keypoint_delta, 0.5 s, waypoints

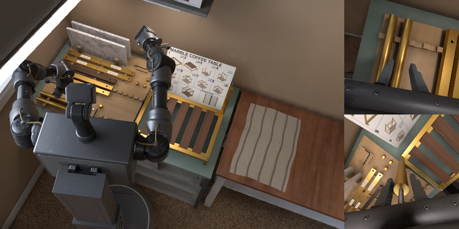R -24 1533 1175, 1 100 1, 51 1 -86, 36. L -583 1756 1106, -39 91 15, 35 0 94, 35. Base. Camera 1849, 5 87 49, 100 -5 0

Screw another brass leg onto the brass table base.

R502500500470501445524501553 L500500500 B500500500
